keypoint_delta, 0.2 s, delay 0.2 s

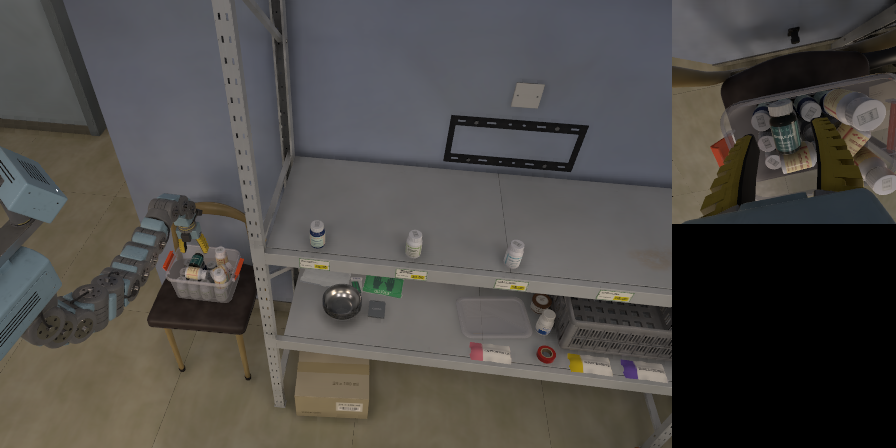R -552 1561 1456, 4 100 1, 100 -4 -7, 67. Base. Camera 2171, 0 70 72, 100 0 0

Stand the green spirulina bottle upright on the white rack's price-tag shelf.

R501545501506499509497499503 B500500500
